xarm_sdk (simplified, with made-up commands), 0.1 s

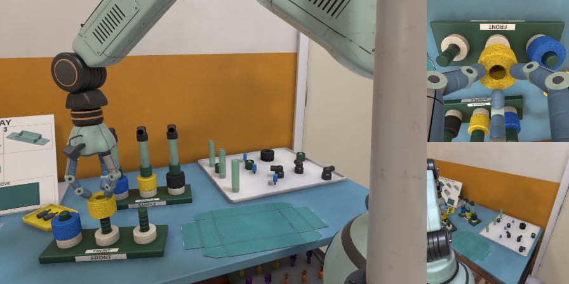R 434 386 150, 0 0 -100, 86 51 0, 33, tips 0 -25 146, 21 12 146, -21 12 147. Base. Camera -154 449 406, 82 -50 -28, -53 -85 -3
arm.set_servo_cartesian([434.4, 386.2, 150.2, 179.9, 0.0, 120.5])
arm.set_gripper_position(197)
arm.move_thumb(0.0, -24.9, 146.1)
arm.move_index(21.2, 12.5, 146.4)
arm.move_middle(-20.8, 11.8, 146.5)
base.move(0.0, 0.0, 0.0)

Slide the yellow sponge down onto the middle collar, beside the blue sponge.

arm.set_servo_cartesian([434.4, 386.2, 146.2, 179.9, 0.0, 120.5])
arm.set_gripper_position(208)
arm.move_thumb(0.0, -25.5, 146.3)
arm.move_index(22.0, 13.1, 146.8)
arm.move_middle(-21.9, 12.3, 146.9)
base.move(0.0, -0.1, 0.0)
